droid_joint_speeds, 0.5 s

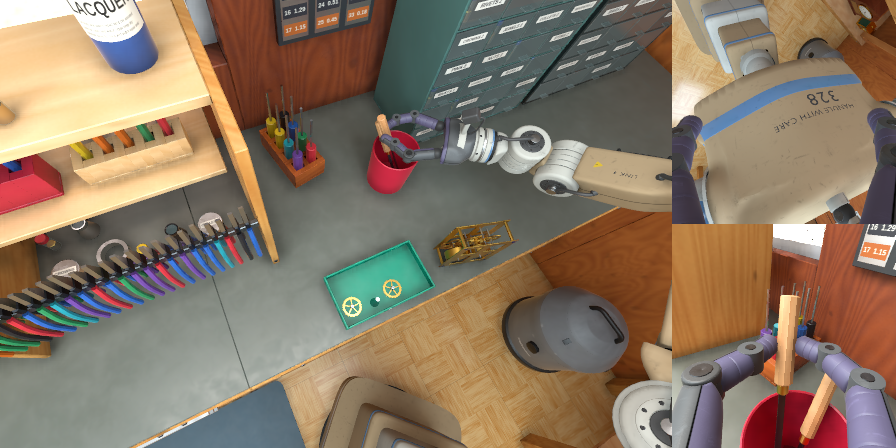R joints 41 108 -84 91 39 21 -173, 420 -632 180, 98 15 -12, 16 -99 6, 11, tips 0 -12 146, 0 15 147. L joints 155 17 -131 92 13 86 -39, 252 69 341, -39 -33 -86, -4 -93 37, 126, tips 0 75 146, 0 -74 147. Torso joints 584. Camera 413 -217 664, 7 -39 -92, -94 -34 8

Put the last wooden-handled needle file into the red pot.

[0.00, -0.33, -0.44, -0.31, 0.60, -0.07, 0.07, 1.00, 0.000, 0.000, 0.000, 0.000, 0.000, 0.000, 0.00, 0.00, 0.00, 0.00, 0.00, 0.00, 0.00, 0.00, 0.000, 0.000, 0.000, 0.000, 0.000, 0.000, 0.000]
